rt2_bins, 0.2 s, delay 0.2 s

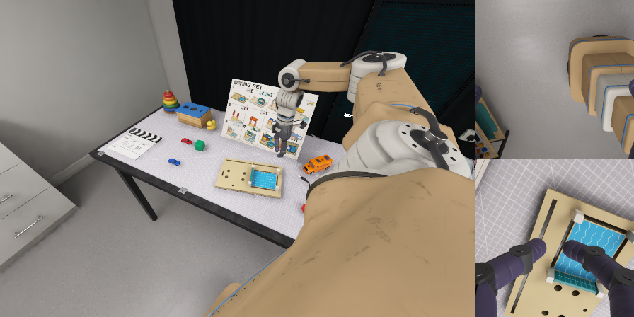R 299 -591 873, 0 0 -100, -73 68 0, 14, tips 0 -16 146, 0 15 147. L 405 355 1134, 0 0 -100, 0 -100 0, 126, tips 0 75 146, 0 -74 147. Base. Head -50 45. Camera 74 -63 1383, 45 -54 -71, -77 -64 0

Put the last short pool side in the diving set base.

0 127 127 128 128 128 128 227 128 128 128 128 128 128 126 126 129 128 128 128 0 128 128 128 128 128 128 104 115 113 128 128
